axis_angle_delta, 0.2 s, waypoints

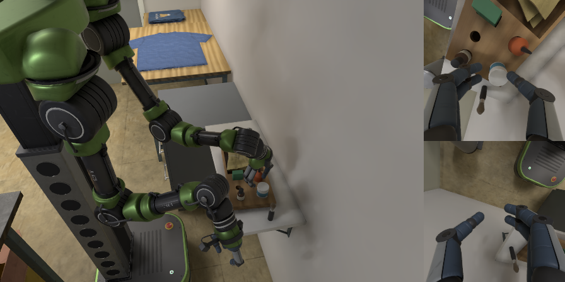R 379 -389 122, 0 0 -100, -43 90 0, 35, tips 0 -27 145, 12 25 147, -12 25 147. L 556 -115 103, 1 0 -100, 91 41 1, 42, tips 0 31 145, 12 -29 146, -12 -29 146. Base. Camera 290 -752 904, 11 74 -67, 99 -17 -2

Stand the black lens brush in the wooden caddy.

right position: 0.0 0.0 0.0; gripper: 3.5; thumb: 0.0 0.0 0.0; index: 0.0 0.0 0.0; middle: 0.0 0.0 0.0
left position: 0.1 -6.3 1.0; rotation: 0.05 0.17 -0.98 3.6; gripper: 4.2; thumb: 0.0 0.0 0.0; index: 0.0 0.0 0.0; middle: 0.0 0.1 0.0
base: 0.0 0.0 0.0
